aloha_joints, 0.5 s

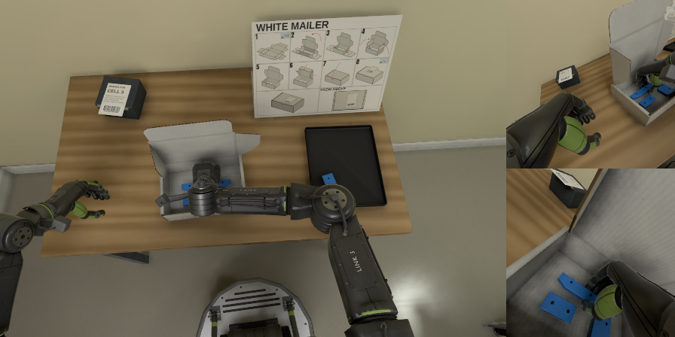R joints 76 2 -93 81 39 -79 86, 521 95 21, 0 1 -100, 100 0 0, 17, tips 15 29 125, 21 61 127, 4 61 125, -13 61 121, -28 56 109. L joints 20 70 -8 107 85 -67 16, 460 345 140, -5 -33 -94, -99 17 -1, 26, tips 15 -26 124, 21 -67 125, 4 -67 126, -12 -67 121, -27 -70 109. Torso joints 425. Base. Camera 208 -12 938, 35 -5 -93, -13 -99 0
[0.357, 1.227, -0.146, 1.871, 1.489, -1.171, 0.282, 0.27, 0.015, -0.026, 0.124, 0.021, -0.067, 0.125, 0.004, -0.067, 0.126, -0.012, -0.067, 0.121, -0.027, -0.070, 0.109, 1.319, 0.028, -1.631, 1.412, 0.683, -1.378, 1.504, 0.18, 0.015, 0.029, 0.125, 0.021, 0.061, 0.127, 0.004, 0.061, 0.125, -0.013, 0.061, 0.121, -0.028, 0.056, 0.109, 0.425, 0.000, 0.000, 0.000]

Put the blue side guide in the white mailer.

[0.357, 1.226, -0.146, 1.871, 1.489, -1.171, 0.282, 0.27, 0.015, -0.026, 0.124, 0.021, -0.068, 0.125, 0.004, -0.068, 0.125, -0.013, -0.067, 0.121, -0.028, -0.070, 0.109, 1.320, 0.032, -1.630, 1.419, 0.683, -1.381, 1.506, 0.02, 0.015, 0.039, 0.123, 0.021, 0.054, 0.125, 0.004, 0.059, 0.125, -0.013, 0.060, 0.121, -0.028, 0.057, 0.109, 0.425, 0.000, 0.000, 0.000]
